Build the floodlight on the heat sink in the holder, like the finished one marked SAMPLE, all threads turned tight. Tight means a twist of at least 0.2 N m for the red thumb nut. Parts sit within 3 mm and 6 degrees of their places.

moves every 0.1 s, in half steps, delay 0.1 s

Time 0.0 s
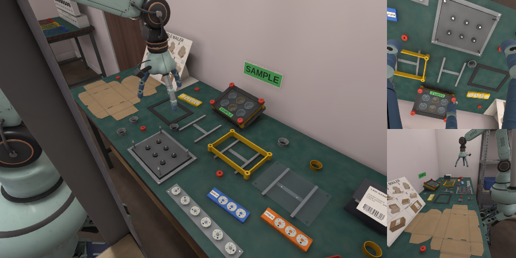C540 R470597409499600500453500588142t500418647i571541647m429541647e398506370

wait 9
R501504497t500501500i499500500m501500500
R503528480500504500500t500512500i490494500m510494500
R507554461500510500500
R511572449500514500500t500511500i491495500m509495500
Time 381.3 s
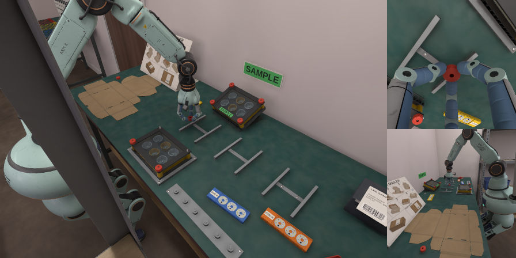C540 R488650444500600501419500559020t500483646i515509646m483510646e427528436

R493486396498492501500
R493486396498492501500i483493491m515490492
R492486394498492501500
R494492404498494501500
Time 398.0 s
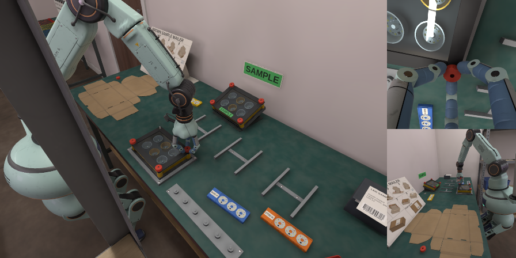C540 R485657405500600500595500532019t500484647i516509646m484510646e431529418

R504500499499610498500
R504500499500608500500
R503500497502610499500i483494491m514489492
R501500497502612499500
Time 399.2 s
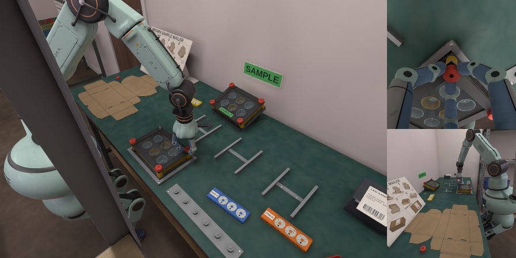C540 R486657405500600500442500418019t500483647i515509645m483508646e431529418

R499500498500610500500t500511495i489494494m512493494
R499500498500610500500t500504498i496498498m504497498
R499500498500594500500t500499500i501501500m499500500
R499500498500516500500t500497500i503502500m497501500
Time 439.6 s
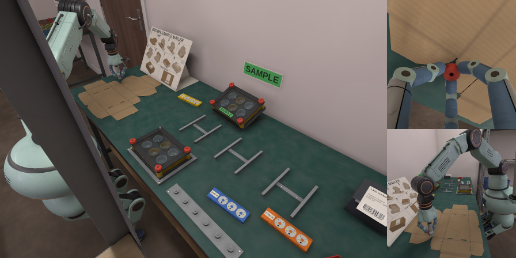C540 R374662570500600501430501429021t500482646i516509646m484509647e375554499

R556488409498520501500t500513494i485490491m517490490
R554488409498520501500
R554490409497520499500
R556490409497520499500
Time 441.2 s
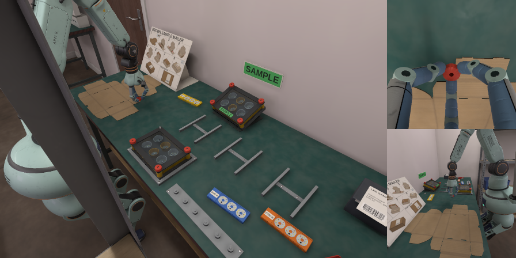C540 R422652490500600501402500482020t500482646i516509646m485509646e396516453

R556488409497520499500
R555490407499520498500
R556490409499520498500
R556490409497520499500
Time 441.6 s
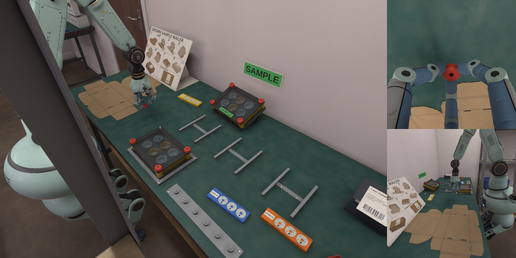C540 R434649470500600502400500498020t500482646i516509646m485509646e398513443

R557488408497520499500
R557488408497520499500
R555490413497518499500
R543504433497514499500
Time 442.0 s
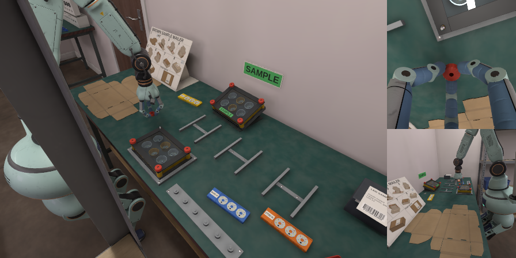C540 R446647450500600501401500513020t500482646i516509646m485509646e400512436

R528516455498510501500
R515514477
Rt500511495i488492493m514491492
Rt500509496i490494495m512493494
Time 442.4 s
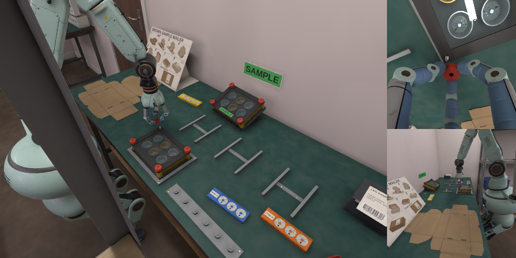C540 R451649441499600501402499519020t500482646i516509646m485509646e405513433

hold
hold
R504504499
R506506498
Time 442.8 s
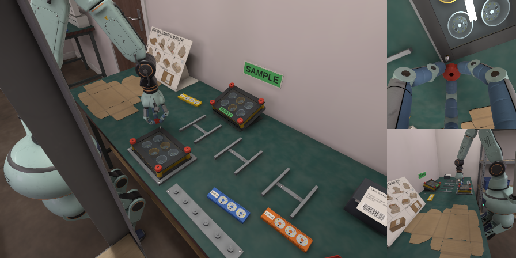C540 R451649442500600501402500519020t500482646i516509646m484509647e405513433

R506508500
R506508500
R506508498
R506510498
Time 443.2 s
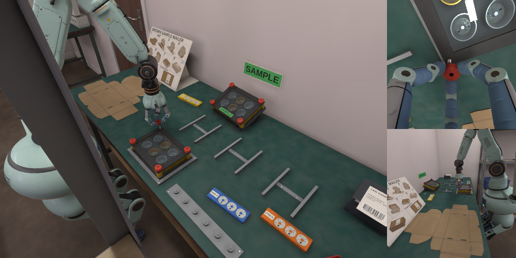C540 R453651441500600501402500519020t500482646i516509646m484509647e407514434

R506510498
R504510500
R502508499
R500508500
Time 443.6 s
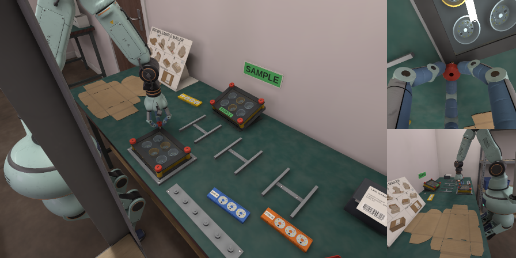C540 R454653441500600501402500519020t500482646i516509646m484509647e410516434

R500508500
R500508500
R500508500
R500506500
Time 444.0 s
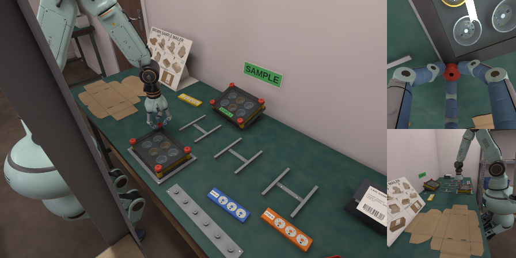C540 R454655441500600501402500519020t500482646i516509646m484509647e411517434

R500506500
R500508500
R500508500
R500500500
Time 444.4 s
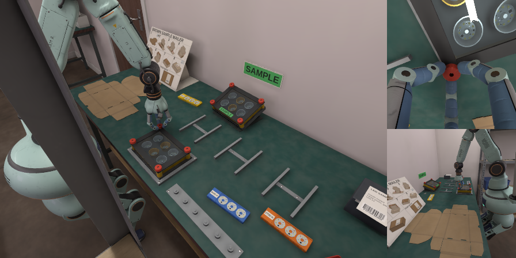C540 R454656441500600501402500519020t500482646i516509646m484509647e412517435

Rt499510495i489492494m514492492
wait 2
Rm514492493
hold
Rt499510496i489493495m513493494
R502500499500532500500t499509496i490493495m512493494
R502500499500580500500
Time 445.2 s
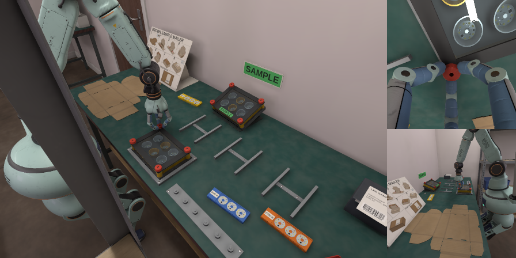C540 R454656441500600501404500528021t500482646i517509646m484509647e412517435

R502502499500608500500
R502502499500616500500t499510496i488492494m514491493
R502500499500618500500t499512495i486492492m515490491
R502500499502618499500t499513494i484491491m517489490
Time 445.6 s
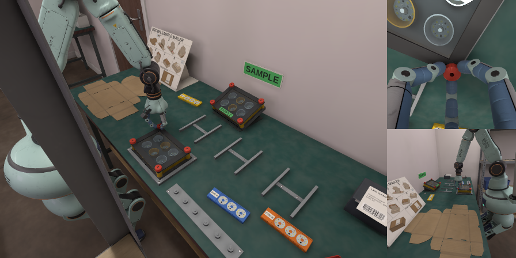C540 R454656441500600500448500585021t500482646i517508646m485509647e412517435

R502502499503618501500
R500500500503616501500m516489491
R499500498500616500500i483492492
R499502498500616500500
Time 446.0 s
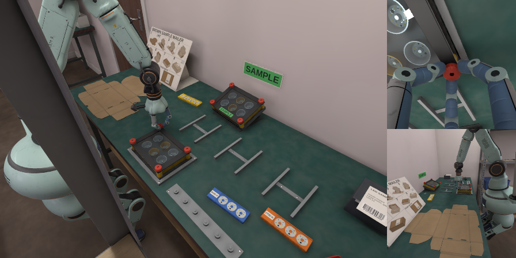C540 R454656441500600501534499594020t500482646i517508646m485509646e412517435

R500502500503618501500
R502500499503620501500
R502500499500616500500
R500502500500618500500
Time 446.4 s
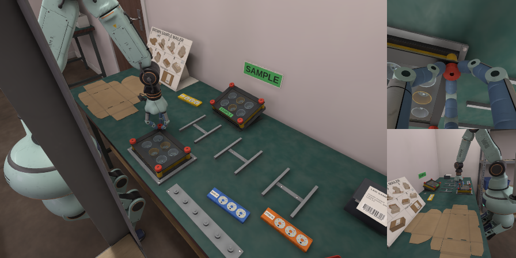C540 R454656441500600500595500533020t500482646i517509647m485508646e413517435

R500502500502618499500
R500500500502618499500
R500500500503616501500
R500502500503618501500
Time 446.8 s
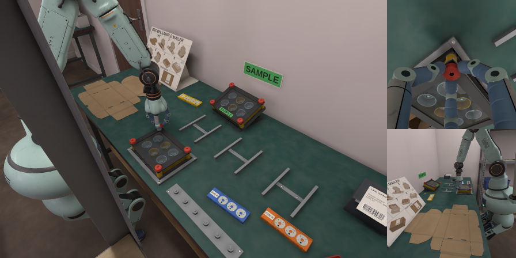C540 R454656441500600500585500447020t500482646i517509646m485508646e412517435

R500502500500618500500
R500502500500618500500
R500502500501616502500
R500502500503616501500
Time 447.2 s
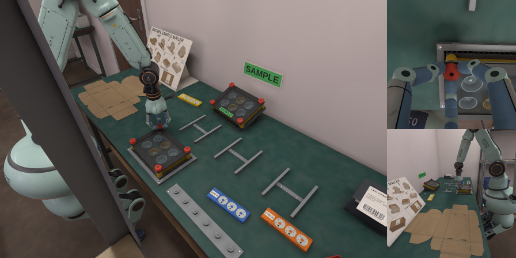C540 R453656441500600500511500401020t500482646i517509646m485508646e412517435

R500502500502618499500
R500500500500618500500t500512495i484493492m516492492
R502502499501618502500t500506498i492496497m508496497
R502502499501616502500t500500499i501500500m500499500
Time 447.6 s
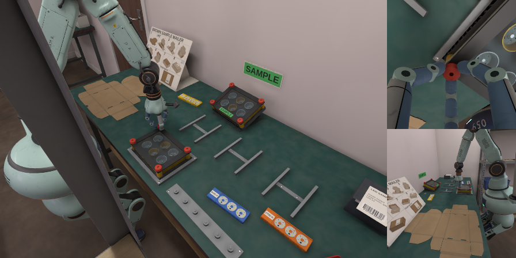C540 R453656441500600501430500429020t500482646i516509646m485508647e412517435

R502502499500556500500t500498500i503501500m498501500
R502502499499466498500t500496500i504502500m497502500
R502502499499408498500t500496500i504502500m497501499
R500500500498390501500t500498500m498501499
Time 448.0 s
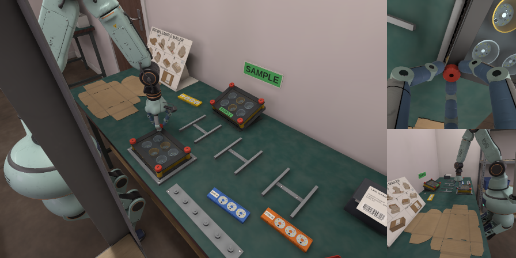C540 R454656441500600501421501439027t500479646i519510647m481510647e413517435

R500500500498390501500
R500500500499390498500m498502500
R500500500499390498500t500499500i500501500
R500498500500392500500
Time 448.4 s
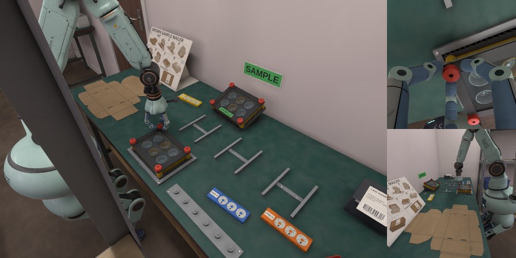C540 R454656441501600500502500400031t500477646i521511647m479511646e413518435

R500500500500388500500
R500500500500390500500
R500500500498392501500
R500500500497390499500
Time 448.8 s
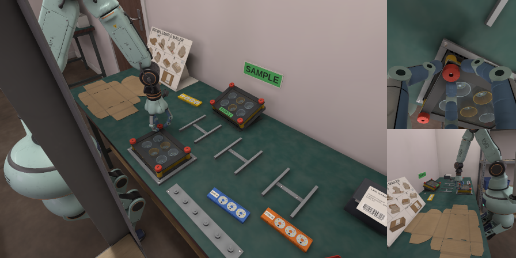C540 R454656441500600501568500427032t500476646i521512647m479512647e413518435

R500500500499388498500
R500500500500388500500
R500500500498390501500
R500500500498392501500
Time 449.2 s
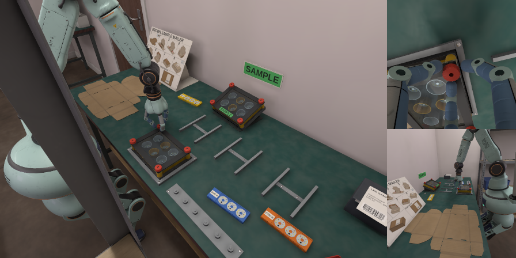C540 R454656441500600500600500503032t500476646i521512647m479512647e413517435

R500500500500392500500
R500500500500390500500
R500500500499390498500
R500500500499390498500
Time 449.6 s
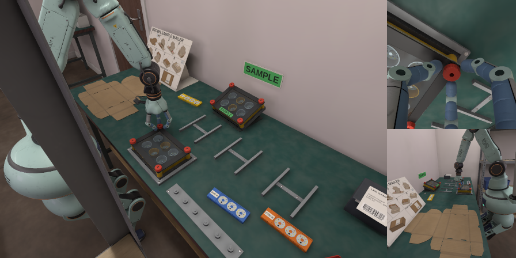C540 R454656441500600501565500576032t500476646i521512647m479512647e413518435

R500500500497390499500
R500500500498390501500
R500500500498390501500
R500500500499390498500
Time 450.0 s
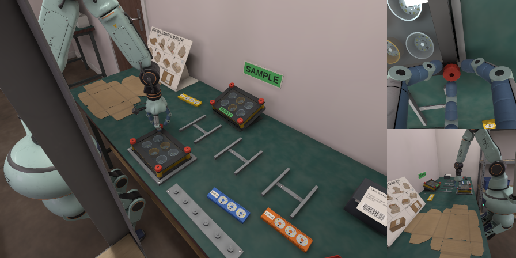C540 R454656441500600500487500599032t500476646i521512647m479512647e413518435

R500500500499390498500
R500500500498390501500i499499500m501500500
R500500500498390501500t500504500i495497500m504498500
R500500500499390498500
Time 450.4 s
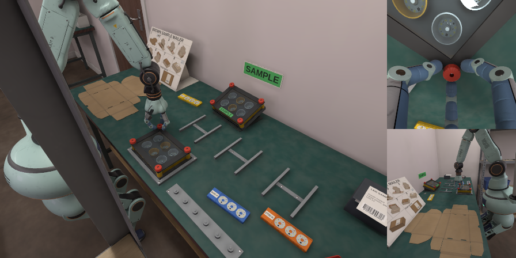C540 R454656441500600500418500557032t500476646i521512647m479512647e413518435

R500500500499418498500i495498500m504498500
R500500500500462500500t500504501i495497500m504498500
Rt500504501i500499500m504498500
Rt500500499i498498499m501499500
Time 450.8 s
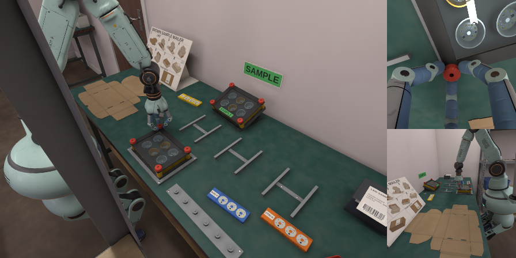C540 R454656441500600501401500513023t500481648i517510648m483510647e413517435

Rt500504497i491495495m507496496
R499502498500530500500t500508496i486492493m512493494
R502502499500574500500t500509496m512493493
R502500499500602500500i488493494
R500500500500610500500t500508496i486493493m512492493
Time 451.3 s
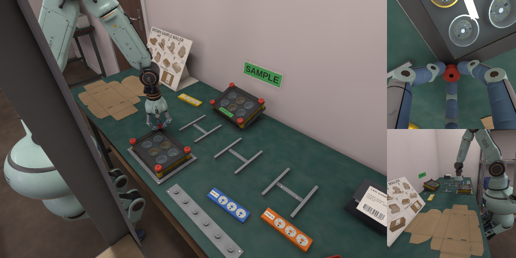C540 R454657441500600500408500538021t500482646i516509647m484510646e413518435

R500500500503610501500t500509496i484492492m514490493
R502500499503610501500t500511495i482491490m515489491
R502500499500612500500i482492491
R500500500500612500500
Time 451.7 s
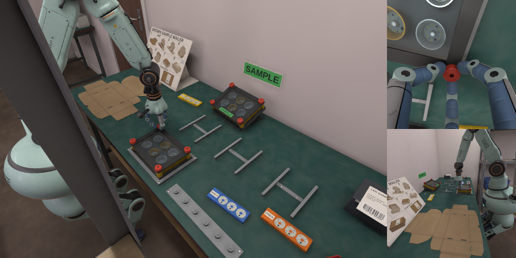C540 R454657441500600501466499594020t500482646i516509647m485510646e413518435

R502500499502610499500
R502500499502608499500
R502500499501610502500
R502500499501610502500
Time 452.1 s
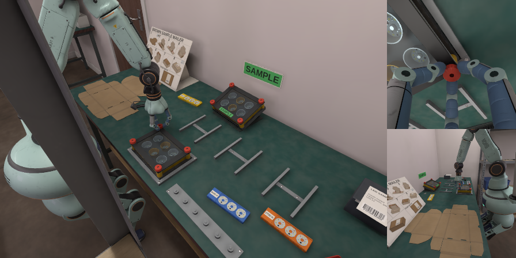C540 R454657441500600500547499588020t500482646i516509647m485510646e413518435

R502500499502610499500
R500500500502610499500i481493490m513489492
R502500499500610500500
R502500499500610500500
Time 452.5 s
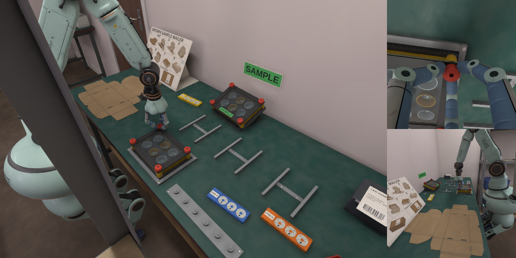C540 R454657441500600501597500523020t500482646i516508647m485510646e413518435

R502500499502610499500
R499500498502610499500
R499500498501610502500
R500500500501610502500
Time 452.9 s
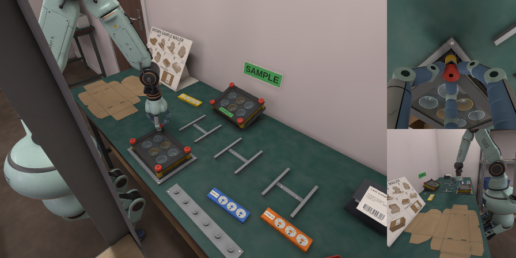C540 R454657441500600500583500444020t500482646i515509646m484509646e413518435

R500500500500612500500
R500500500500610500500
R500500500502610499500i483493491
R500500500502610499500
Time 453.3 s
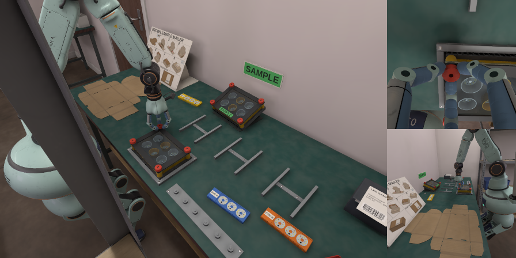C540 R454657441500600500513500401020t500482646i515509646m484509646e413518435

R500500500500610500500
R500500500500610500500i484493492m514491492
R500500500500610500500t500505498i492497497m507496497
R500500500501608502500t500499500i501500500m500500501
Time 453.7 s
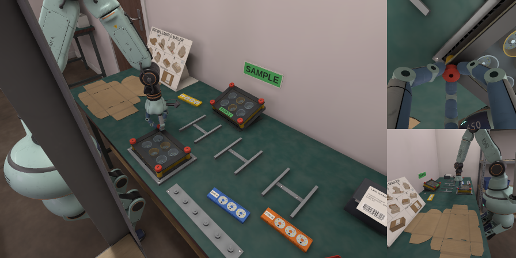C540 R454657441500600500435500424020t500482646i515509646m484509646e413518435

R500500500501552502500t500497500i502501500m498501500
R500500500500464500500t500496500i503502500m496501500
R500500500499406498500m497501499
R500500500499390498500
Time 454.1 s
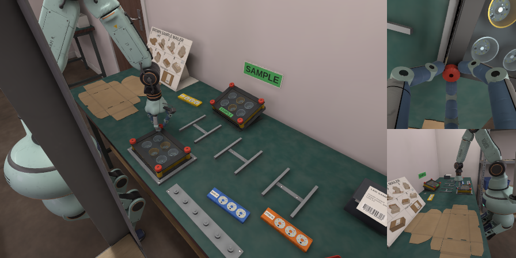C540 R454657441500600500415500448025t500479646i517510647m482510647e413518435

R500500500500390500500t500499500i503502500m499501500
R500500500500392500500
R502500499499390498500t500499501i502501500m499501501
R500500500497390499500t500499501
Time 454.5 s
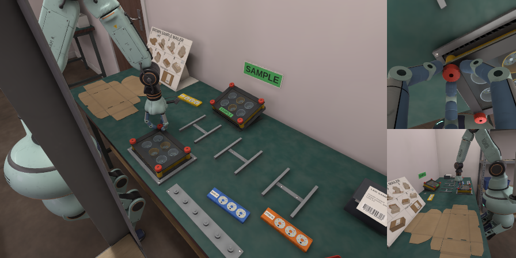C540 R454657441500600501482501402030t500477646i520512647m480511646e413518435

R500500500498390501500
R500500500500390500500t500499500
R500500500500390500500
R500500500500392500500
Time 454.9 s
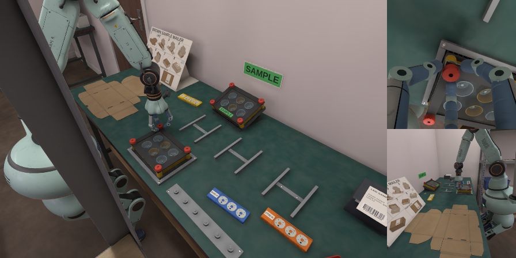C540 R454657441500600500561500421032t500476647i521512647m479512647e413518435

R500500500500390500500
R500500500499390498500
R500500500497390499500
R500500500497390499500
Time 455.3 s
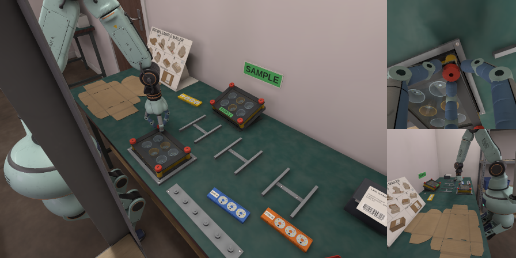C540 R454657441500600501600500502032t500475647i521512647m479512647e413518435

R500500500500390500500
R500500500500390500500
R500500500498390501500
R500500500497390499500
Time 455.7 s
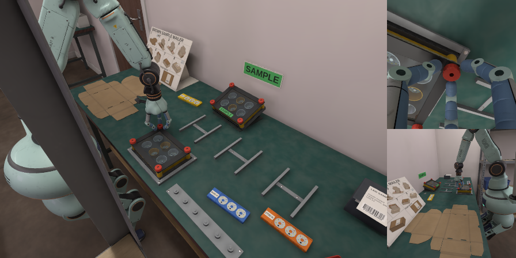C540 R454657441500600501572499569032t500475647i521512647m479512647e413518435

R500500500499392498500
R500500500500390500500
R500500500498390501500
R500500500497390499500
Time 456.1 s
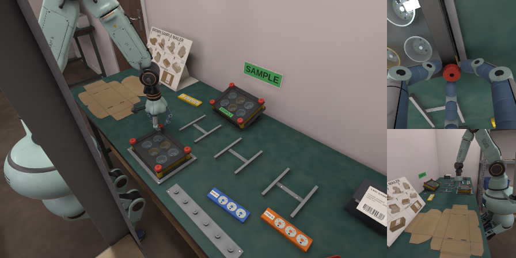C540 R454657441500600501498499600032t500475647i521512647m479512647e413518435

R500500500499392498500
R500500500500390500500t500502500i499499500m502499500
R500500500498390501500t500505500i495497500m505497500
R500500500497390499500t500505500
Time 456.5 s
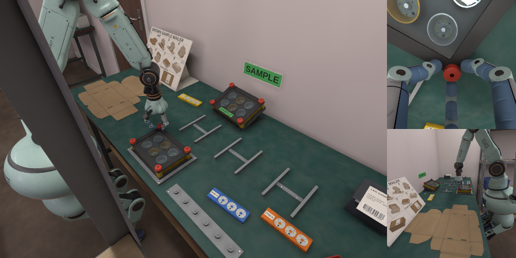C540 R454657441500600501424500565032t500476647i521512647m479512647e413518435

R500500500499420498500t500505500i495497500m505497500
R500500500500462500500t500505500i495497500m501500500
Rt500505500i499499500
Rt500504498i495496497m507497497
